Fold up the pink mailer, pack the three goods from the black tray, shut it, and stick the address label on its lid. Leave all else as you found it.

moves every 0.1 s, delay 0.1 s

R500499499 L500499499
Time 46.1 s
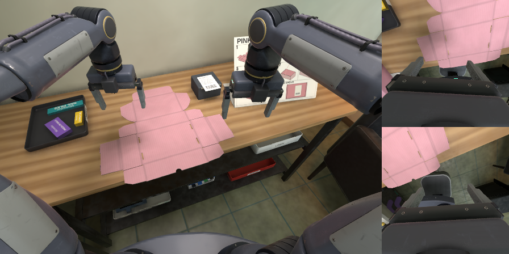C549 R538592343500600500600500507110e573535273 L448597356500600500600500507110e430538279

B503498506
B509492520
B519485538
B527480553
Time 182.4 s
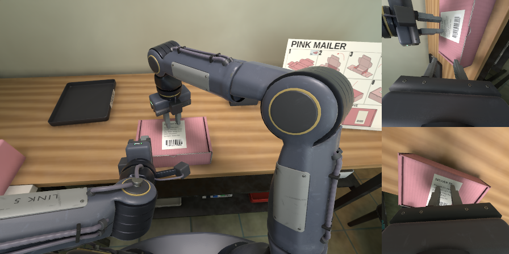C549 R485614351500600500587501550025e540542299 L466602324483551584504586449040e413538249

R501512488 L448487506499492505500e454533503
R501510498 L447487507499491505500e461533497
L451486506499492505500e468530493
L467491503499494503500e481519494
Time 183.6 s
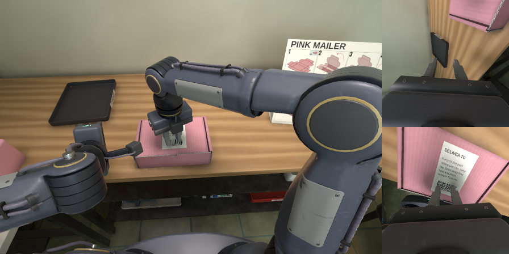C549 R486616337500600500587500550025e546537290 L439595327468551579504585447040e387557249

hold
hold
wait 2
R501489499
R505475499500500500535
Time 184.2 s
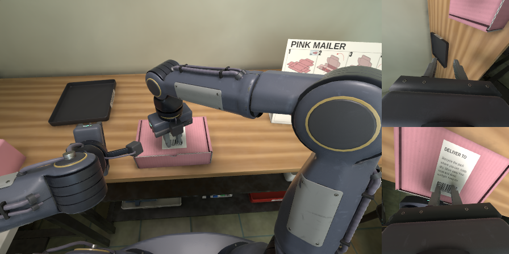C549 R486617337500600500587500550025e545537290 L439596328468551579504585447040e388557249

R525470499
R547476498
R561479497
R563479496
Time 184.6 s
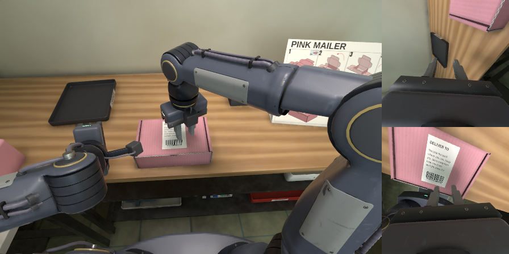C549 R499606337500600500587500550037e553535285 L439595327468551579504585447040e388557249

R561480497
R560480497
R561480497
R557481497
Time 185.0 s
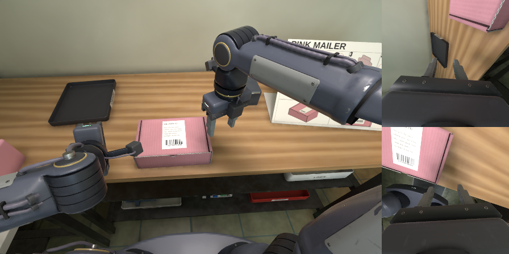C549 R524598336499600500587501550060e568533273 L439596328468551579504585447040e387557249

R536488498
R514495499
hold
hold
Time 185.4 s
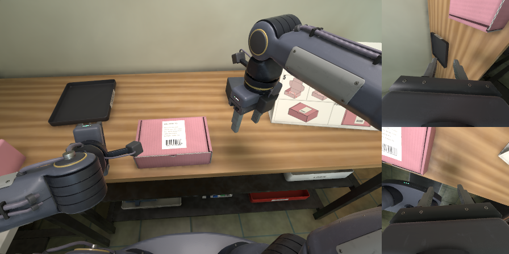C549 R537594336499600500587500550060e574534267 L439595328468551579504585447040e387557249

R499500499
hold
hold
hold
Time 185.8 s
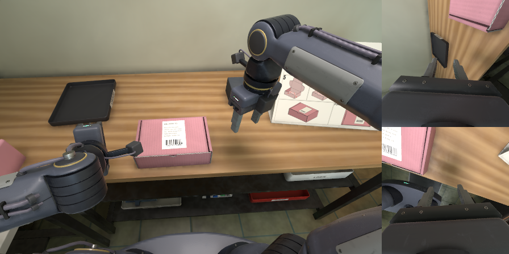C549 R536594336500600500587500550060e574534267 L439595328468551579504585447040e387557249

hold
hold
hold
hold
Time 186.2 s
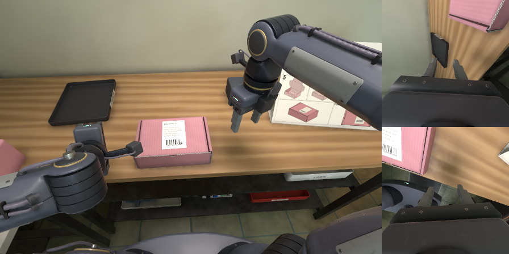C549 R536594336500600500587500550060e574534267 L439595328468551579504585447040e387557249

hold
hold
hold
hold
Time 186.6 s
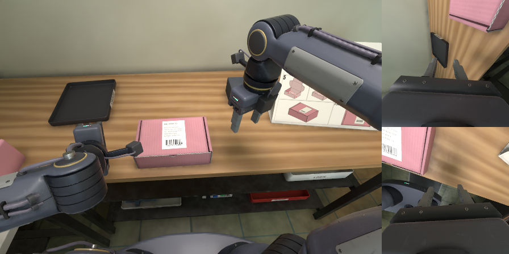C549 R536594336500600500587500550060e574534267 L439595328468551579504585447040e387557249

done
